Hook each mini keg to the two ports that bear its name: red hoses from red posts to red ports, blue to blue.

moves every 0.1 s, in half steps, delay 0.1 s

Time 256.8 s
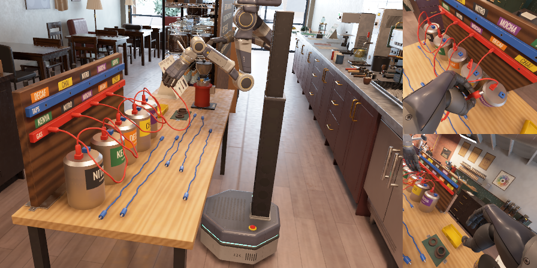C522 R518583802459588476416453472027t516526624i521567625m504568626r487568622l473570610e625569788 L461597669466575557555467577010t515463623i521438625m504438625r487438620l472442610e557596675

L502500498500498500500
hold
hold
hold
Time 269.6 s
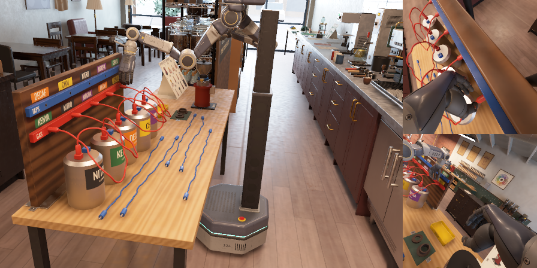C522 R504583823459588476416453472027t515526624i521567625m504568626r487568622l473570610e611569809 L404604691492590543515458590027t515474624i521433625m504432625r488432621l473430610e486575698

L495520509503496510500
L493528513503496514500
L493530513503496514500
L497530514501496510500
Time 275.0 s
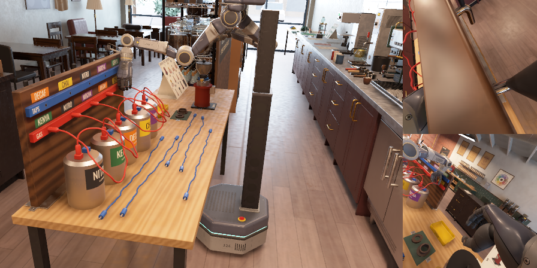C522 R504583823459588476416453472027t515526624i521567625m504568626r487568622l473570610e611569809 L399614697492591541503459591022t515471624i520434625m504433625r487434621l472433610e482571701

Lt500502500i501500500m500499500r500499500
Lt499499500m500501500
hold
Lm500501500
hold
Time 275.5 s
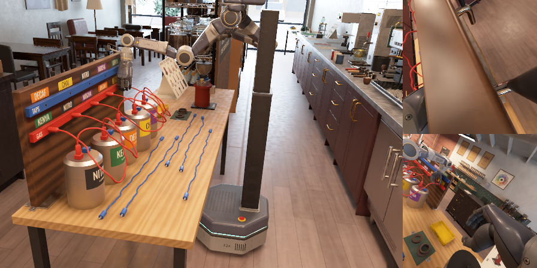C522 R504583823459588476416453472027t515526624i521567625m504568626r487568622l473570610e611569809 L399614697492591541502459591027t515474624i521433625m504432625r487432621l473430609e482571701

hold
L511474491500504502500
L522450482500508504500
L538440480499512506500
L551440485495518509500
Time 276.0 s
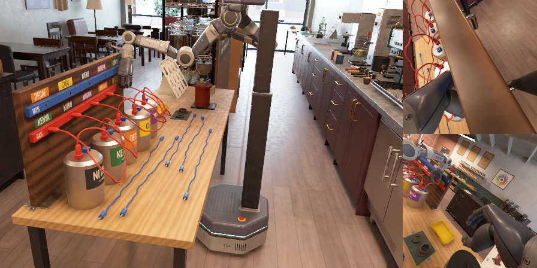C522 R504583823459588476416453472027t515526624i521567625m504568626r487568622l473570610e611569809 L401610695492591542505459591026t515474624i521433625m504433625r487432621l473430609e483573700

L560446495493524513500
L567456504493528515500
L574464513493530517500
L581468525491532517500
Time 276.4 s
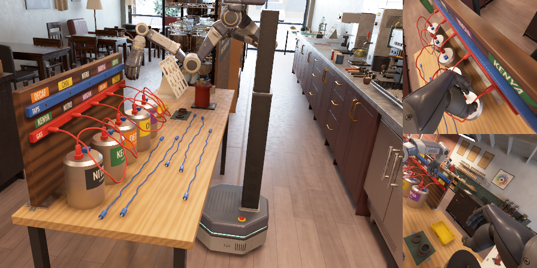C522 R504583823459588476416453472027t515526624i521567625m504568626r487568622l473570610e611569809 L412598693491592539522463591026t515474624i521433625m504433625r487432621l473430609e493581699

L590480542489534515500
L600492557489536515500
L603502567491534513500
L601506571491534511500
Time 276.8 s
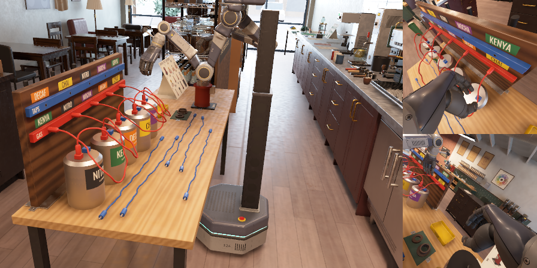C522 R504583823459588476416453472027t515526624i521567625m504568626r487568622l473570610e611569809 L434593702488593534552476582026t515474624i521433625m504433625r487432621l473430609e512591699

L599508571491532511500
L599508571491530511500
L601508571493530509500
L601512571493532507500
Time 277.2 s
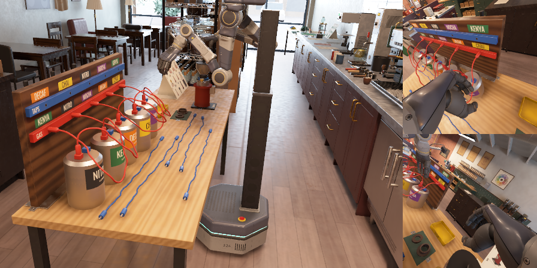C522 R504583823459588476416453472027t515526624i521567625m504568626r487568622l473570610e610569809 L456594718487595530572488568026t515474624i521433625m504433625r487432621l473430609e534596695

L593524574491532507500
L581540577491532507500
L561562577492534505500
L541580577492534503500
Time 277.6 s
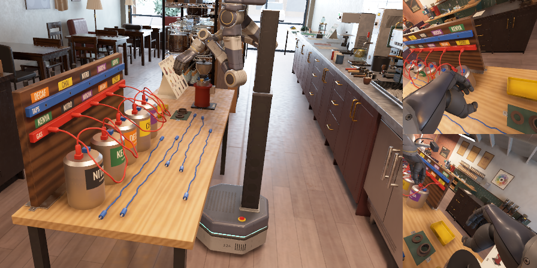C522 R504583823459588476416453472027t515526624i521567625m504568626r487568622l473570610e610569809 L477600735489596526587497549026t515474624i521433625m504433625r487432621l473430609e549594686

L531590575492532505500
L531592575492532505500
L531592574490534503500
L531590574490534503500
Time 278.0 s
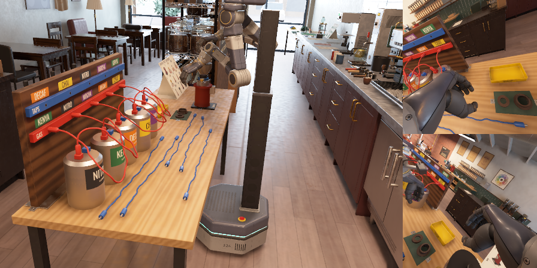C522 R504583823459588476416453472027t515526624i521567625m504568626r487568622l473570610e610569809 L485619752492597522597503525026t515474624i521433625m504433625r487432621l473430609e552593681

L531590575490534503500
L531592574490532505500
L526596568492530505500
L522600560492526503500
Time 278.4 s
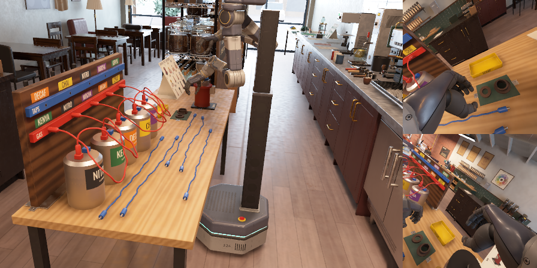C522 R504583823459588476416453472027t515526624i521567625m504568626r487568622l473570610e611569809 L493640768494599515600507499026t515474624i521433625m504433625r487432621l473430609e545595684

L516600541492518501500
L508594521496510498500
L501572508
L498544500500500500500
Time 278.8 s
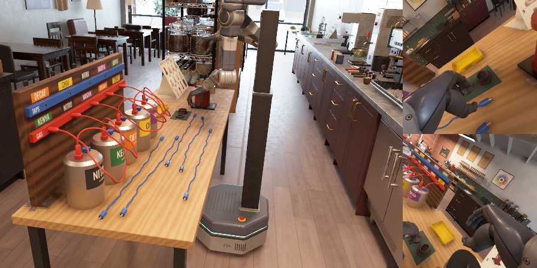C522 R504583824459588476416453472027t515526624i521567625m504568626r487568622l473570610e611569809 L497662778495599510598507483026t515474624i521433625m504433625r487432621l473430609e536596692

L500518498
hold
hold
L500500498
hold
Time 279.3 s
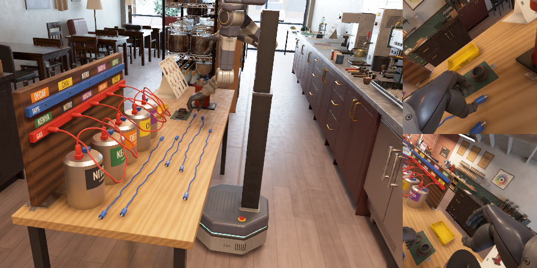C522 R504583823459588476416453472027t515526624i521567625m504568626r487568622l473570610e611569809 L497668779495599510598507483026t515474624i521433625m504433625r487432621l473430609e534596694

L500514498t500498500i500502500r500503500l500503500
L500538498t501488497i500507498m500503499
L500544498t500496499i500503499m500501500
L500532498t501488496i500506498m500504499
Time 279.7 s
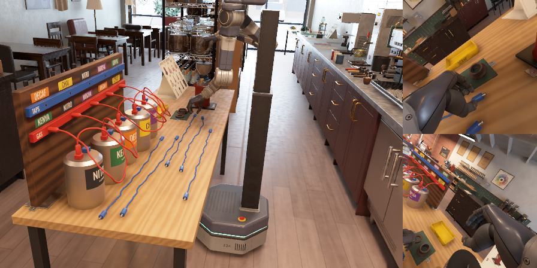C522 R504583823459588476416453472027t515526624i521567625m504568626r487568622l473570610e610569809 L496674779495599510598507483017t516467623i521437624m504434625r487434621l473432609e533596695

L500522498t499503501i500498501m500499501
L500516498t500499500i499500500m499500500r500504500l500504500
L502514496t500501501m500499500
Lt501497500i500502500m500501500r500504500l500504500
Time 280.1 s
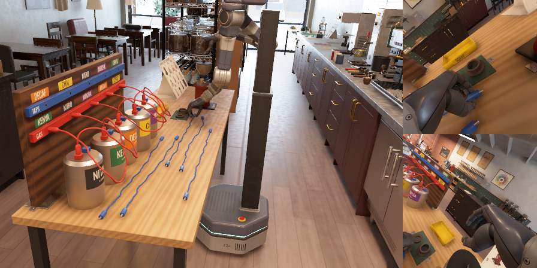C522 R504583823459588476416453472027t515526624i521567625m504568626r487568622l473570610e611569809 L496679778495599510598507483016t515467623i521437625m504435625r487437621l472435610e531595698

L500504498t501496500i500503500
Lt501495499i500504499m500501500
Lt501493498i500506498m500502499r500501500l500501500
Lt502492498r500501500l500501500
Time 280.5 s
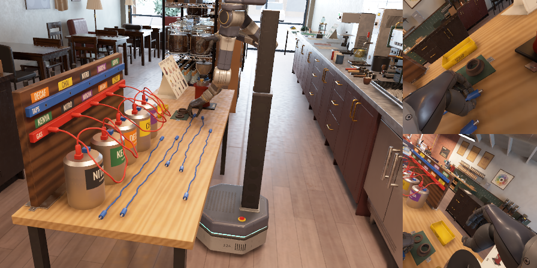C522 R504583823459588476416453472027t515526624i521567625m504568626r487568622l473570610e611569809 L497679779495599510598507483015t515466623i521437625m504435625r487439621l472437609e531595698

Lt502491498i500507499m500502500
Lt501490498m500502500
L500496498t501489497i500508498m500503500r500501500l500501500
L500480496t502487496i500509497m500504499r500502500l500502500
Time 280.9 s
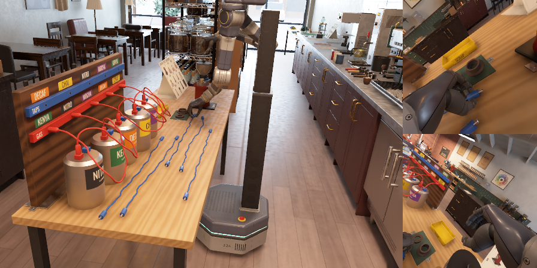C522 R504583823459588476416453472027t515526624i521567625m504568626r487568622l473570610e611569809 L497679779495599510598507483013t515465623i521437625m504437625r487440621l472438609e531595698

L497460492t502486495i499511497m500505499r500503500
L498446480500498500500t502484495
L497438468500496500500t502483494i499512496l500501500
L494432460500492504500t502482493i500513496m500505498
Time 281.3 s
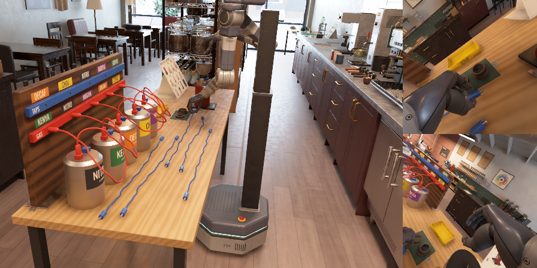C522 R504583824459588476416453472027t515526624i521567625m504568626r487568622l473570610e610569809 L496671777495599510598506484012t515465623i521437626m504438625r487441622l472440609e535596693

L494428452505482506500t502480493i500514496m500506498r500502500l500501500
L493426442507474507500t502479492i499514495
L490424437509470511500t502478492i499515495m501507498l500501500
L488426435511468513500t503477490i499516494m501507497r500503499l500501500
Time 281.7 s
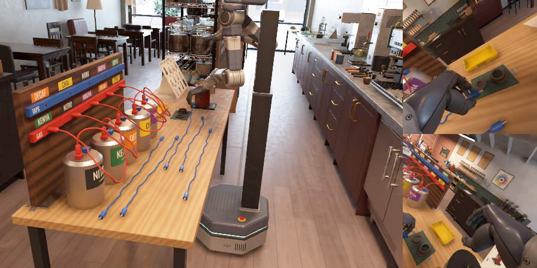C522 R504583823459588476416453472027t515526624i521567625m504568626r487568622l473570610e610569809 L494653765489599513599511500011t515464624i521437626m503438625r487442622l472441609e546594684

L488426433513470513500t503476490i499517494
L486426431517474514500t503474489m500508497
L485426429520478516500
L485426427522482516500t503473488i499518494l500501500
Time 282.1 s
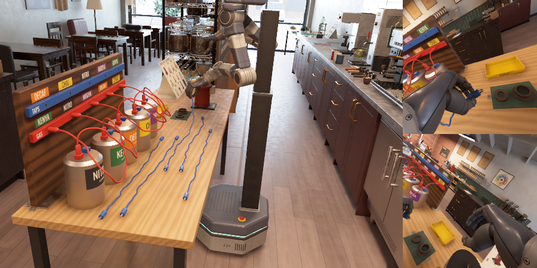C522 R504583823459588476416453472027t515526624i521567625m504568626r487568622l473570610e610569809 L490636750475595520595520523011t515464624i521437626m504439625r487442622l472442609e558590674

L485426429524484516500
L487424429523486514500
L490424431523488510500t503473488i500520493m501509496r501503499
L490422433525486508500
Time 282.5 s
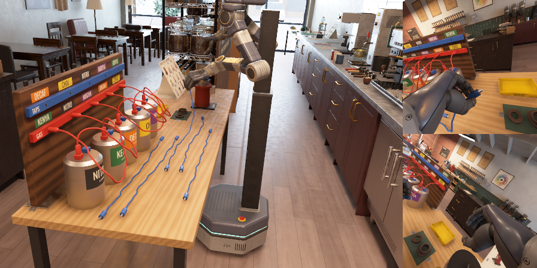C522 R504583823459588476416453472027t515526624i521567625m504568626r487568622l473570610e610569809 L487621736463588531590525536011t516463624i520437626m503439626r487443622l472443609e571579663

L484422433523482506500t502480492i500516495m501507497
L476424436520478502500t502481493i500515495
L465434443518476498500
L451448452516478497500e496518518
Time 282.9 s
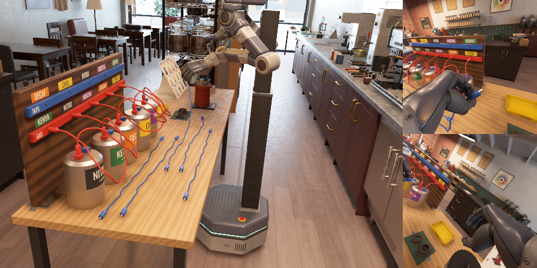C522 R504583823459588476416453472027t515526624i521567625m504568626r487568622l473570610e610569809 L482601720455579541582519554011t516464624i521437626m504439625r488443622l472443609e581568656

L442458461512478495500l500501500
L437466468509478493500
L435472470507478491500
L433474472505478491500
